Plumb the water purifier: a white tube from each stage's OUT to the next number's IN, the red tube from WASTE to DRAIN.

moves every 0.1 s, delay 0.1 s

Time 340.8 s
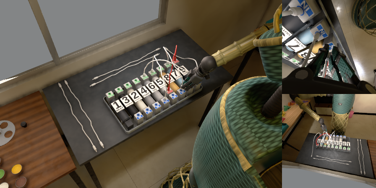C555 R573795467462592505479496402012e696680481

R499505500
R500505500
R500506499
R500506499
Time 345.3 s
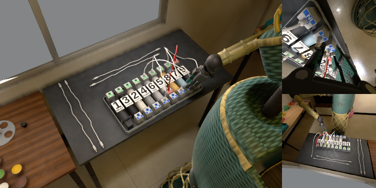C555 R580788467463593506476497403029e703676477

R514457516497518493500
R510460522496523491500
R507466526494527490500
R505472530493530489500e487480504
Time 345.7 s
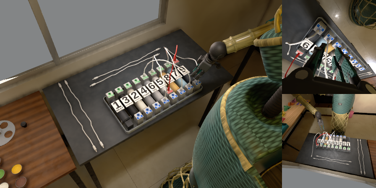C555 R586771474475596511448496415029e709666473

R505478532492531489500
R504483532491531491500
R503488533490531492500
R502494533489531493500e484497508
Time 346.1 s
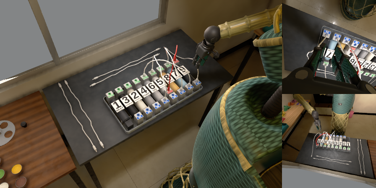C555 R589762488493600505415496447029e704658474

R500499534489530495500e485503508
R500504534488530496500e486506508
R499507534488530498500e487509508
R498510534488530499500e488512508
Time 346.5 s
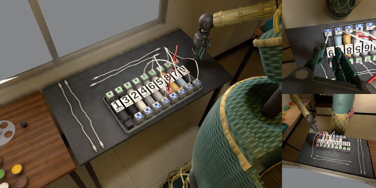C555 R590762503499599488400498491029e697659478

R497512535488530501503e491515507
R495514535489530503500e494519506
R494515534489530504500
R494516534489531505500
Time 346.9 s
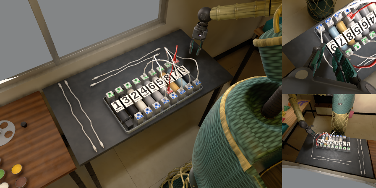C555 R588768518487595473407498537032e693665481

R493516534490531507500
R492516534491530508500e502525502
R490516533492530509500e504527501
R489516533493530510503e506525499
